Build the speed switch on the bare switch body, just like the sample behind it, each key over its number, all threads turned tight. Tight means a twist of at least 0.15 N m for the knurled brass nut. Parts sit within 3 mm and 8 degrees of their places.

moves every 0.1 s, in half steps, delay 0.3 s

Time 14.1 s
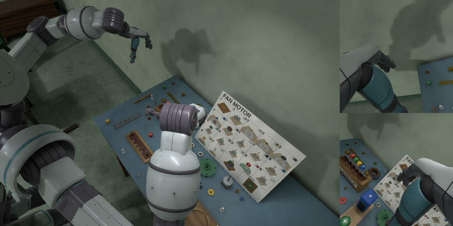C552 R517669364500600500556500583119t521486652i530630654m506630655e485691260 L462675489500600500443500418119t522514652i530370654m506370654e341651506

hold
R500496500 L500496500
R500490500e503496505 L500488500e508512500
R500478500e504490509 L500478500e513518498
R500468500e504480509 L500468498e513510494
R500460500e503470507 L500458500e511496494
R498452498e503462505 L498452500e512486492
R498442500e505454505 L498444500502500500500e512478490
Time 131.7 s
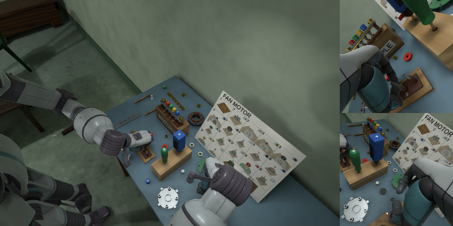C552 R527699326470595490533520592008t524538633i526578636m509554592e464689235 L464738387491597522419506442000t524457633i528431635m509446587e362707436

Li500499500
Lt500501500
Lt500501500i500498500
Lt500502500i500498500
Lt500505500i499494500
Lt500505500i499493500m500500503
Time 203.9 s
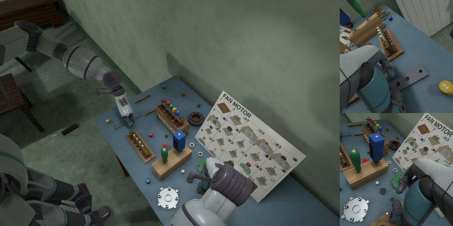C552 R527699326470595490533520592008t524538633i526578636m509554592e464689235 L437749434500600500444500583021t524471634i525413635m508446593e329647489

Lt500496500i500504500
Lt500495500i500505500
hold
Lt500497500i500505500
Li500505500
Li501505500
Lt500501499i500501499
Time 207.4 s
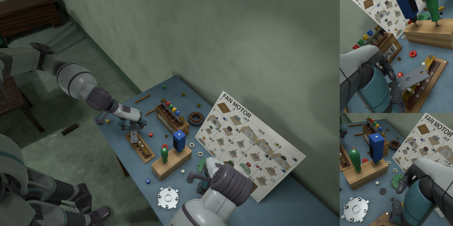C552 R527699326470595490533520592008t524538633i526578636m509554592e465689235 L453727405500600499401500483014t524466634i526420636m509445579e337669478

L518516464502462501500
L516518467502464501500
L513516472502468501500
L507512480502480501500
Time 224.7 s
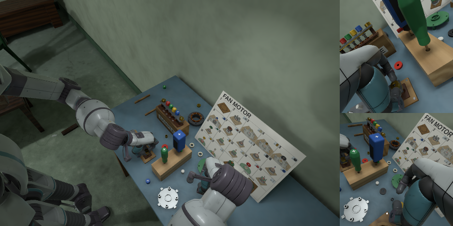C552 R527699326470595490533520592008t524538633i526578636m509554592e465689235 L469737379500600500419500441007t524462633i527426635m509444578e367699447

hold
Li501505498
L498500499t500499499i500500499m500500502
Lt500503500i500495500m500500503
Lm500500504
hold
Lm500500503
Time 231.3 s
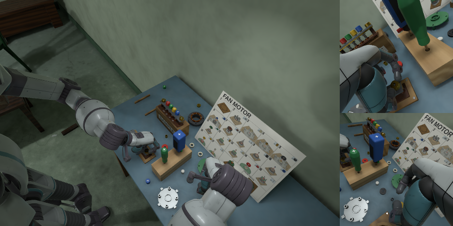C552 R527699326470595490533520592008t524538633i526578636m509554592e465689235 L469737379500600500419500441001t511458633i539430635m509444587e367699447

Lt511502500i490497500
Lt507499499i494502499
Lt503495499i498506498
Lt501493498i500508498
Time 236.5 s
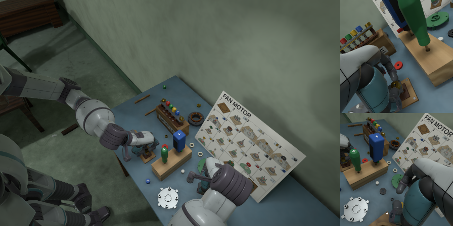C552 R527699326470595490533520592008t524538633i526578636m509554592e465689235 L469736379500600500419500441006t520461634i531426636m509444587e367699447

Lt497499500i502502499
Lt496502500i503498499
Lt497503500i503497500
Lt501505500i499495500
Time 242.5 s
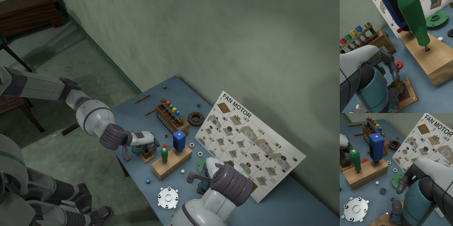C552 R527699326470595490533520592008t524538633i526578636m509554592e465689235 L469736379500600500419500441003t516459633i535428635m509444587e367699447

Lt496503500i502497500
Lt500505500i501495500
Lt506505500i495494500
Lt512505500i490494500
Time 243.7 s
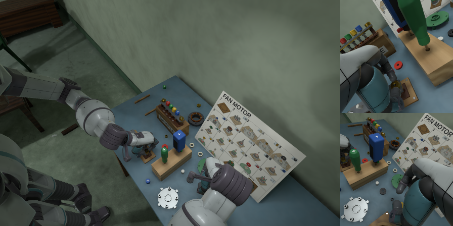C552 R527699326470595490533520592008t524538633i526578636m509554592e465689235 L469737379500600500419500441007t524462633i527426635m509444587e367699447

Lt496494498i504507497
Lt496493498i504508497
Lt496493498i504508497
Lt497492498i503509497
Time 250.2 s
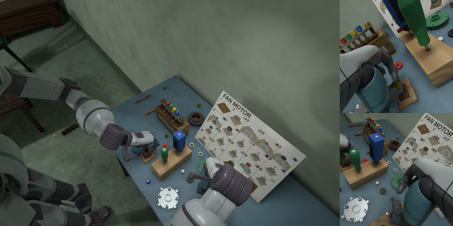C552 R527699326470595490533520592008t524538633i526578636m509554592e465689235 L469737379500600500419500441004t518460634i533427635m509444587e367699447

Lt496502500i503497500
Lt497504500
Lt502505500i498495500
Lt508505500i492494500
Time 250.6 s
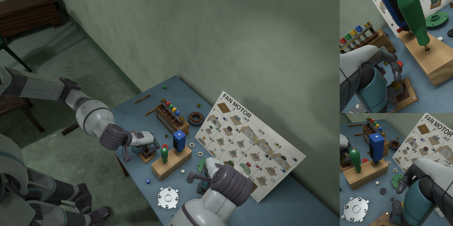C552 R527699326470595490533520592008t524538633i526578636m509554592e465689235 L469737379500600500419500441000t513457633i538431635m509444587e367699447

Lt513505500i489494500
Lt511503500i490497500
Lt506499499i494502499
Lt503495499i498506499
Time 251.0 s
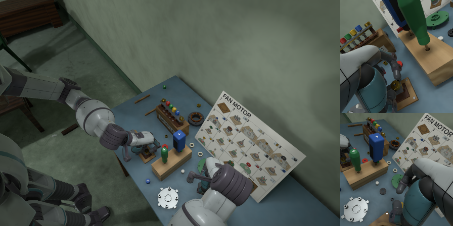C552 R527699326470595490533520592008t524538633i526578636m509554592e465689235 L469737379500600500419500441008t513462633i537425635m509444587e367699447

Lt501492498i500508498
Lt500494499i501507498
Lt499495499
Lt498495499i503506498
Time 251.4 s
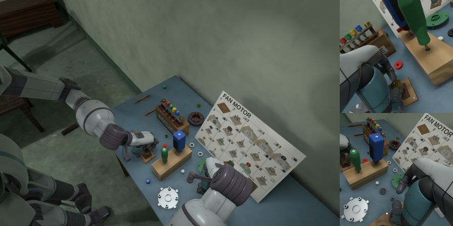C552 R527699326470595490533520592008t524538633i526578636m509554592e465689235 L469737379500600500419500441009t524463633i527424634m509444587e367699447

Lt497494499i504507498
Lt495494499i504507498
Lt496493498i504508497
Lt496492498i503508497
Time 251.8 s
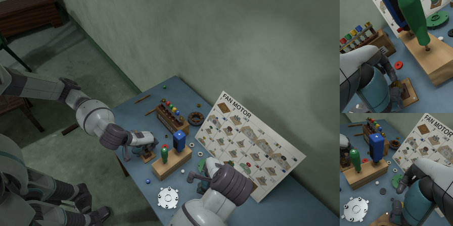C552 R527699326470595490533520592008t524538633i526578636m509554592e465689235 L469737379500600500419500441006t522461633i530426635m509444587e367699447

Lt497492498i502509497
Lt498492498
Lt497499500i502502500
Lt496502500i503499500
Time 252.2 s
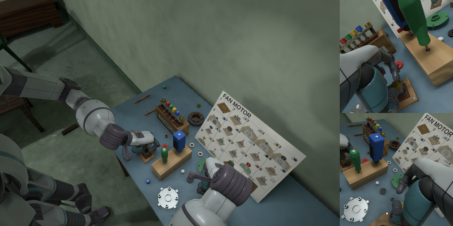C552 R527699326470595490533520592008t524538633i526578636m509554592e465689235 L469736379500600500419500441003t516459633i536428635m509444587e367699447

Lt497503500i503497500
Lt500505500i501496499
Lt506505500i495494500
Lt512505500i490494500
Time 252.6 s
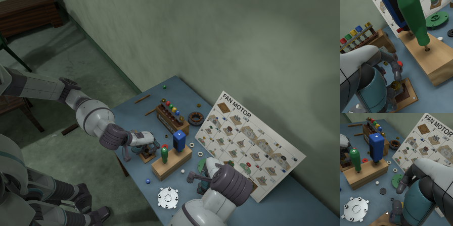C552 R527699326470595490533520592008t524538633i526578636m509554592e465689235 L469737379500600500419500441003t510459633i540429635m509444587e367699447

Lt512503500i488495500
Lt509501500i492500500
Lt504497500i496505499
Lt502493499i500508499
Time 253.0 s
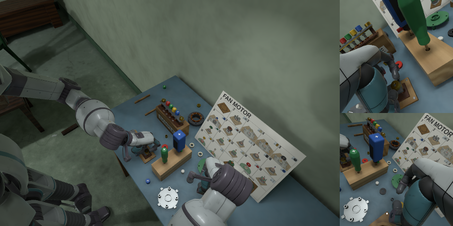C552 R527699326470595490533520592008t524538633i526578636m509554592e465689235 L469737379500600500419500441011t518464633i533422635m509444587e367699447

Lt500493499i501508498
Lt499494498
Lt498494498i502506497
Lt497494498i503507497
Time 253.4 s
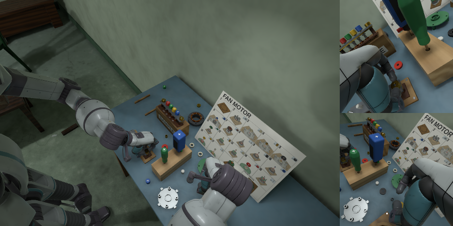C552 R527699326470595490533520592008t524538633i526578636m509554592e465689235 L469737379500600500419500441008t524462633i527425635m509444587e367699447

Lt496493498i504507497
Lt496493498i504508497
Lt496492498i504508497
L500502500t497491498i503509497
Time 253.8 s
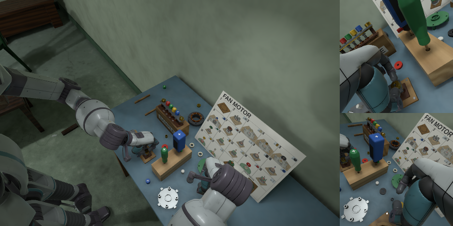C552 R527699326470595490533520592008t524538633i526578636m509554592e465689235 L469737379500600500419500441007t522461633i529425635m509444587e367699447

Lt498492499
Lt497498500i502503500
Lt497501500i503500500
Lt496503500i503497500
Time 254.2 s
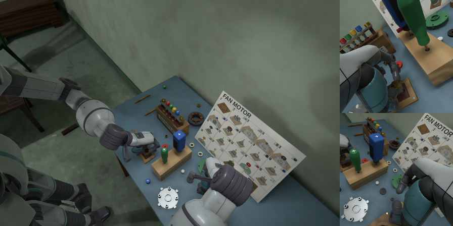C552 R527699326470595490533520592008t524538633i526578636m509554592e465689235 L469737379500600500419500441001t515458633i536429635m509444587e367699447

Lt498504500i502496500
Lt503505500i497494500
Lt509505500i491494500
Lt513504500i488495500
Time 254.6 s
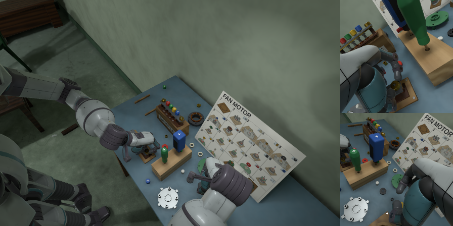C552 R527699326470595490533520592008t524538633i526578636m509554592e465689235 L469737379500600500419500441003t510459633i540429635m509444587e367699447

Li491498500
Lt506499499i495503499
Lt503495499i499507499
Lt501492498i500509498
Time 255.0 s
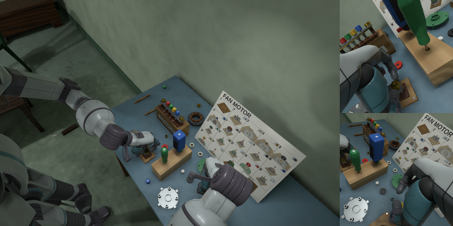C552 R527699326470595490533520592008t524538633i526578636m509554592e465689235 L469737379500600500419500441011t521465633i530422635m509444587e367699447

Lt499493499
Li501506498
Lt498494499i503506498
Lt496494498i504507497
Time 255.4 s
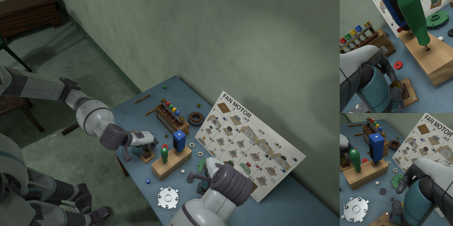C552 R527699326470595490533520592008t524538633i526578636m509554592e465689235 L469737379500600500419500441007t524462633i527425635m509444587e367699447

Lt496493498i505507497
Lt496492498i504508497
Lt496492499i503508498
Lt498492499i502508498
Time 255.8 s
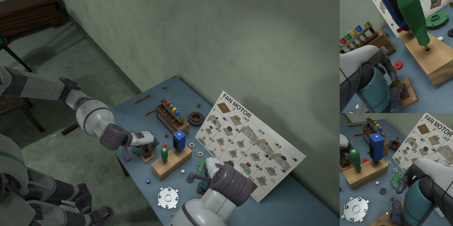C552 R527699326470595490533520592008t524538633i526578636m509554592e465689235 L469737379500600500419500441006t520461633i530426635m509444587e367699447

Lt499492499
Lt497499500i503501500
Lt496502500i503498500
Lt496504500i503497500
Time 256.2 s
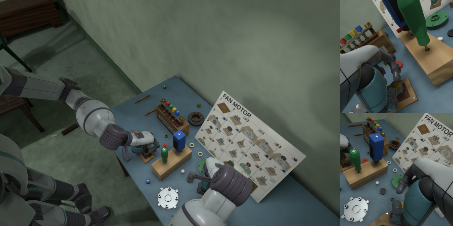C552 R527699326470595490533520592008t524538633i526578636m509554592e465689235 L469737379500600500419500441001t514458634i537430635m509444587e367699447

Lt500505500i499495500
Lt507505500i494494500
Lt512505500i489494500
Lt512504500i489496500
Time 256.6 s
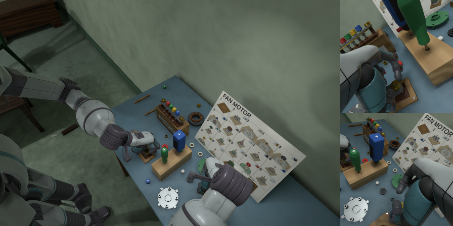C552 R527699326470595490533520592008t524538633i526578636m509554592e465689235 L469737379500600500419500441003t510460634i540428635m509444587e367699447

Lt508500499i493501499
Lt504496499i497505499
Lt502493498i500508498
Lt500493499i501508498
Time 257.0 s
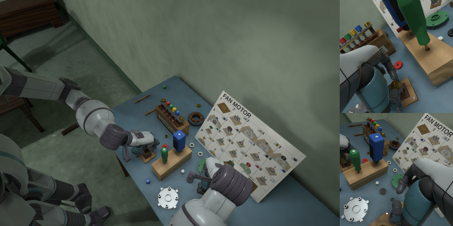C552 R527699326470595490533520592008t524538633i526578636m509554592e465689235 L469737379500600500419500441012t522465634i529422635m509444587e367699447

Lt499495499
Lt497495499i502506498
Lt497494499i504506498
Lt496494499i504507498
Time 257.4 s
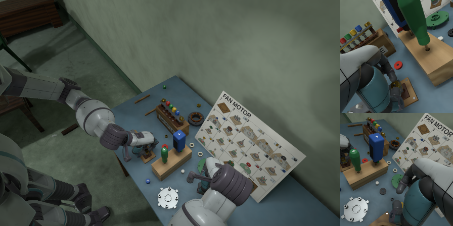C552 R527699326470595490533520592008t524538633i526578636m509554592e465689235 L469737379500600500419500441006t524462633i527426635m509444587e367699447

Lt496493498i504507497
Lt496492498i503508497
Lt497492498i503508497
Lt498492498i501508497
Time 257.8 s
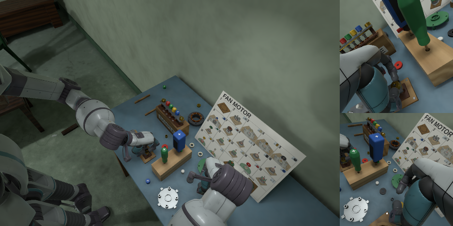C552 R527699326470595490533520592008t524538633i526578636m509554592e465689235 L469737379500600500419500441005t520460634i532427635m509444587e367699447

Lt497498500i502503500
Lt496501500i503499500
Lt496503500i503497500
Lt498504500i501496500
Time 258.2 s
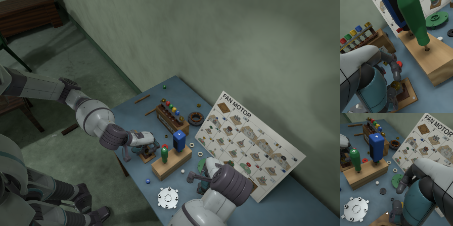C552 R527699326470595490533520592008t524538633i526578636m509554592e465689235 L469737379500600500419500441000t514458633i537430635m509444587e367699447

Lt505505500i496494500
Lt511505500i491494500
Lt513504500i489495500
Lt509501500i491499500
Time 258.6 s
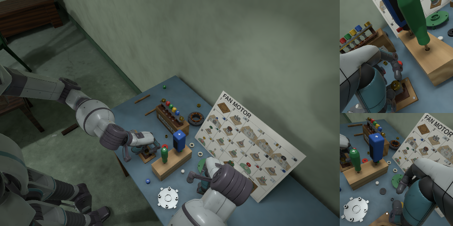C552 R527699326470595490533520592008t524538633i526578636m509554592e465689235 L469737379500600500419500441005t510461633i540427635m509444587e367699447

Lt505498499i496504499
Lt502494499i499508498
Lt501493499i500508498
Lt499494499i501506498
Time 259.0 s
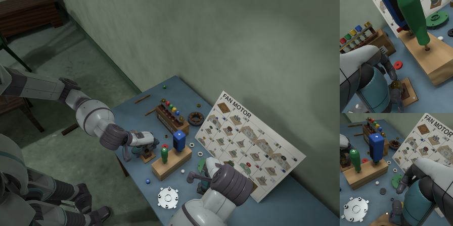C552 R527699326470595490533520592008t524538633i526578636m509554592e465689235 L469737379500600500419500441011t524464633i528422635m509444587e367699447

Lt498495499i502506498
Lt497495499i503506498
Lt496494499i504507498
Lt495493498i504507497
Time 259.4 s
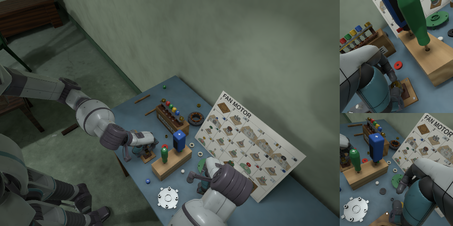C552 R527699326470595490533520592008t524538633i526578636m509554592e465689235 L469737379500600500419500441006t524461633i527426635m509444587e367699447

Lt496493498i504508497
Lt497492498i503508497
Lt498492498i502508497
Lt499492499i500508498
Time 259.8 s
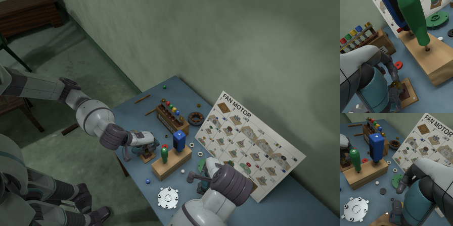C552 R527699326470595490533520592008t524538633i526578636m509554592e465689235 L469737379500600500419500441005t519460633i533427635m509444587e367699447

Lt496500500i502501500
Lt495503500i503497500
Lt497504500
Lt502505500i499494500
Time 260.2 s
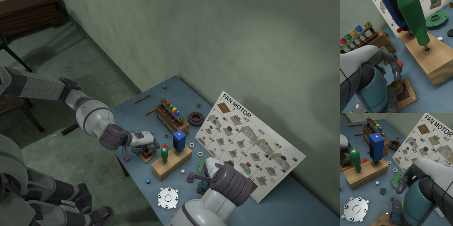C552 R527699326470595490533520592008t524538633i526578636m509554592e465689235 L469737379500600500419500441000t513457633i538431635m509444587e367699447

Lt509505500i493494500
Lt512504500i488494500
Lt511502500i489497500
Lt507499499i494502499
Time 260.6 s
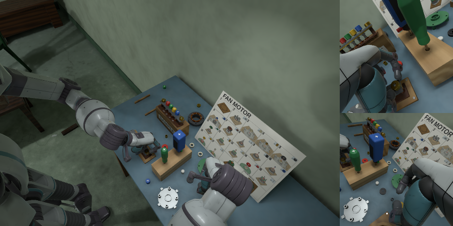C552 R527699326470595490533520592008t524538633i526578636m509554592e465689235 L469737379500600500419500441007t512462633i539426635m509444587e367699447

Lt503496499i498506499
Lt501493498i500509498
Lt499494499
Li502506498
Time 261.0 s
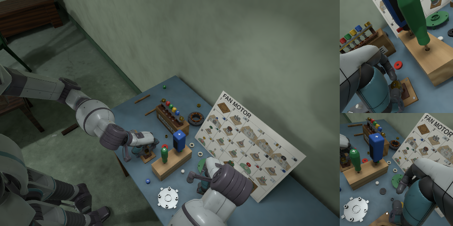C552 R527699326470595490533520592008t524538633i526578636m509554592e465689235 L469737379500600500419500441010t524464633i527423634m509444587e367699447

Lt498494499i503506498
Lt497494499i504507498
Lt496493499i504507498
Lt496493498i504508497
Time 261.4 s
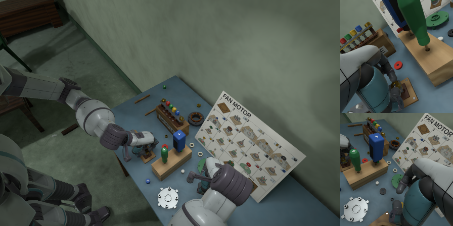C552 R527699326470595490533520592008t524538633i526578636m509554592e465689235 L469737379500600500419500441007t524462633i528426635m509444587e367699447

Lt496492498i503508497
Lt497492498i502509497
Lt498492498
Lt497499500i502502499
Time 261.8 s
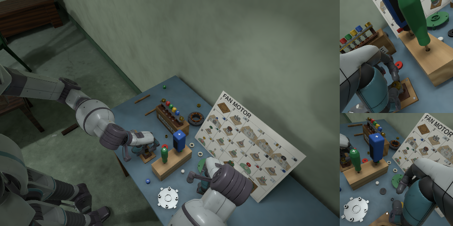C552 R527699326470595490533520592008t524538633i526578636m509554592e465689235 L469737379500600500419500441004t518460633i534427635m509444587e367699447

Lt496502501i503498500
Lt496503501i503497500
Lt500505500i501495500
Lt506505500i495494500
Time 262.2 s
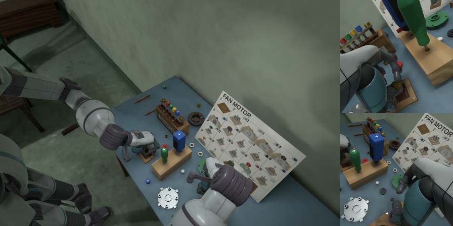C552 R527699326470595490533520592008t524538633i526578636m509554592e465689235 L469737379500600500419500441000t512457633i538431635m509444587e367699447

Lt512505500i490494500
Lt512504500i488496500
Lt508501499i492500499
Lt504497499i496505499
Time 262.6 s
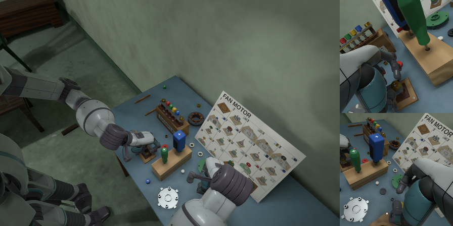C552 R527699326470595490533520592008t524538633i526578636m509554592e465689235 L469737379500600500419500441008t514462633i537424635m509444587e367699447

Lt502493499i500508499
Lt500493499i501508499
hold
Lt498494499i502506498
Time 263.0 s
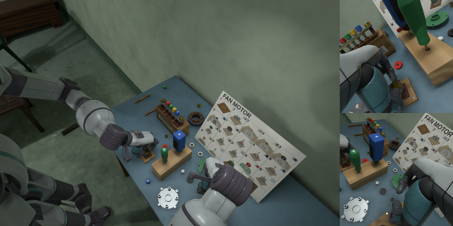C552 R527699326470595490533520592008t524538633i526578636m509554592e465689235 L469737379500600500419500441008t524463633i527425635m509444587e367699447

Lt497494498i503506497
Lt496493498i504507497
Lt496493498i504508497
Lt496492498i503508497
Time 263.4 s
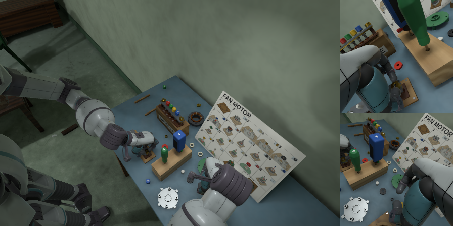C552 R527699326470595490533520592008t524538633i526578636m509554592e465689235 L469737379500600500419500441007t523462634i528426635m509444587e367699447

Lt497492499i502508498
Lt498492499i501508498
Lt497498500i503503500
Lt496501500i503500500
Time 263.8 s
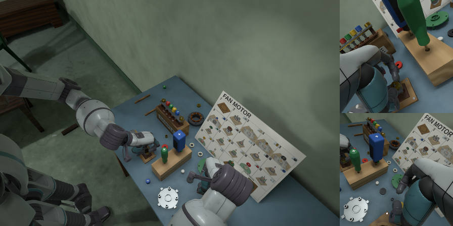C552 R527699326470595490533520592008t524538633i526578636m509554592e465689235 L469737379500600500419500441002t515459633i535428635m509444587e367699447

Lt496503500i503497500
Lt498504500i502496500
Lt504505500i498494500
Lt510505500i492494500
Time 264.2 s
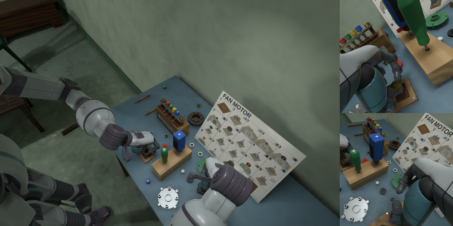C552 R527699326470595490533520592008t524538633i526578636m509554592e465689235 L469737379500600500419500441000t511458633i539430635m509444587e367699447

Lt513504500i488495500
Li490498499
Lt506499499i495503499
Lt503495498i499507498
